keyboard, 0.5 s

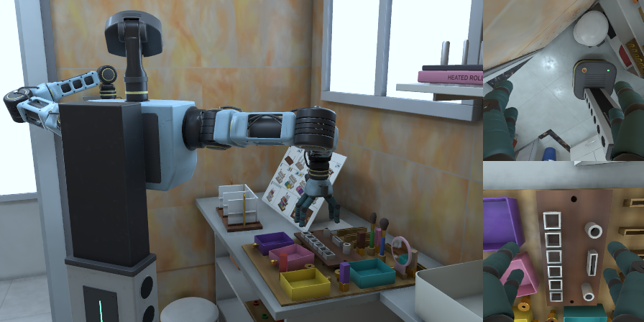R 232 463 1256, 0 100 2, 97 0 26, 102, tips 19 -59 131, 19 59 131, -19 59 131, -19 -59 131. L -496 239 1587, 0 100 0, 93 0 -36, 112, tips 19 66 131, 19 -66 131, -19 -66 131, -19 66 131. Base. Camera 568, 0 21 98, 100 1 0

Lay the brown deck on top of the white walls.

R> d13 f9 s19
